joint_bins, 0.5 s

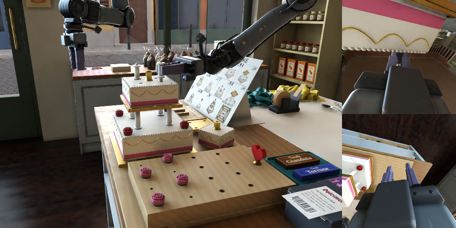R joints -31 3 2 131 19 -100 13, 250 -290 1007, 0 0 -100, -53 -85 0, 37. L joints 9 47 -84 101 44 14 -146, 361 84 1030, 75 -66 -4, 66 75 -1, 15. Torso joints 647. Base. Camera 1190 357 1182, -91 -27 -32, -29 96 0

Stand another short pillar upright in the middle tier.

128 128 128 128 128 128 128 99 126 123 129 117 129 133 131 0 128 128 128 128
